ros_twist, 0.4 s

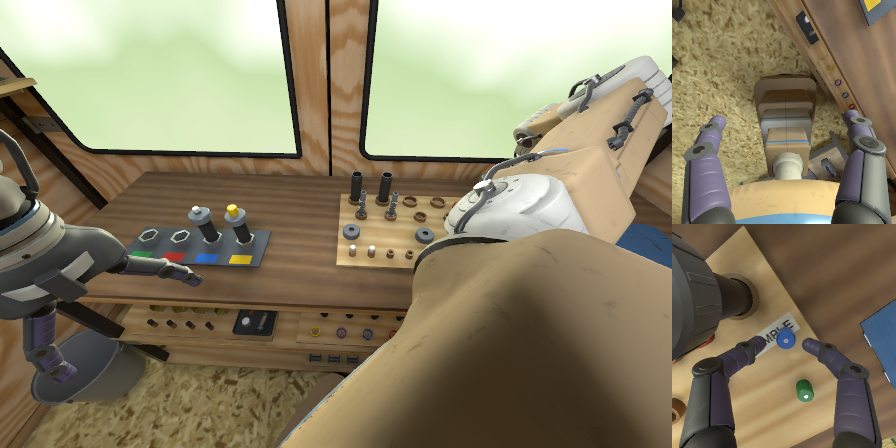R 3 -808 52, -1 -14 -99, -100 5 1, 40, tips 0 -28 145, 0 28 146. L 347 -2 253, 0 0 -100, 0 -100 0, 126, tips 0 75 146, 0 -74 147. Base. Head -52 45. Camera 76 -68 541, 43 -55 -71, -79 -62 0

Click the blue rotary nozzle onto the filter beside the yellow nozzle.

right_twist: {linear: {x: -0.005, y: 0.002, z: -0.050}, angular: {x: -0.01, y: -0.01, z: 0.00}}
right_gripper: {position: 0.027}
right_thumb: {thumb_x: 0.000, thumb_y: 0.005, thumb_z: -0.001}
right_index: {index_x: 0.000, index_y: -0.009, index_z: -0.003}
left_twist: {linear: {x: 0.000, y: 0.000, z: 0.000}, angular: {x: 0.00, y: 0.00, z: 0.00}}
left_gripper: {position: 0.126}
left_thumb: {thumb_x: 0.000, thumb_y: 0.000, thumb_z: 0.000}
left_index: {index_x: 0.000, index_y: 0.000, index_z: 0.000}
cmd_vel: {linear: {x: 0.000, y: 0.000}, angular: {z: 0.000}}
head: {pan: 0.00, tilt: 0.00}
